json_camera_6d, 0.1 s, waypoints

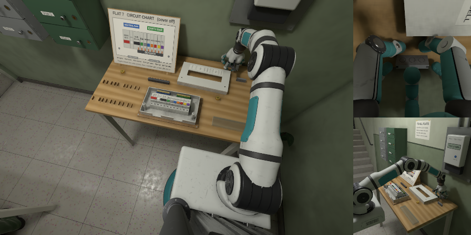R 357 -344 991, 6 25 97, -35 -90 25, 48, tips 0 -30 146, 29 -10 146, 26 36 146, 12 -17 93, -43 -14 146. Base. Camera 760, 0 -44 -90
{"arm": {"position": [0.357, -0.344, 0.991], "rotation": [-0.936, 0.351, -0.034, -0.348, -0.903, 0.254], "gripper": 0.048, "thumb": [0.000, -0.030, 0.146], "index": [0.029, -0.010, 0.146], "middle": [0.026, 0.036, 0.146], "ring": [0.012, -0.017, 0.093], "little": [-0.043, -0.014, 0.146]}, "base": [0.000, 0.000, 0.000]}

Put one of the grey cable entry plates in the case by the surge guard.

{"arm": {"position": [0.357, -0.344, 0.993], "rotation": [-0.940, 0.338, -0.037, -0.336, -0.908, 0.251], "gripper": 0.048, "thumb": [0.000, -0.030, 0.146], "index": [0.029, -0.010, 0.147], "middle": [0.026, 0.036, 0.147], "ring": [0.012, -0.017, 0.094], "little": [-0.043, -0.014, 0.146]}, "base": [0.000, 0.000, 0.000]}
